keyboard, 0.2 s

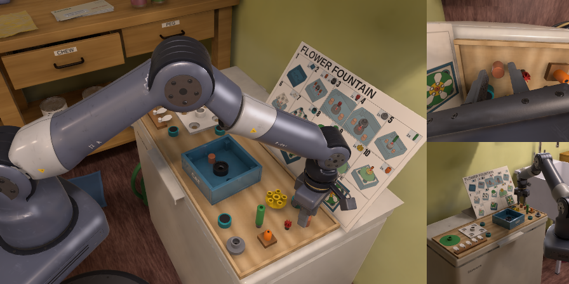R 229 705 521, -1 100 0, -68 -1 -73, 36. Base. Camera 746, 0 67 75, 100 0 0

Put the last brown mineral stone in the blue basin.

> f6 s1 x22
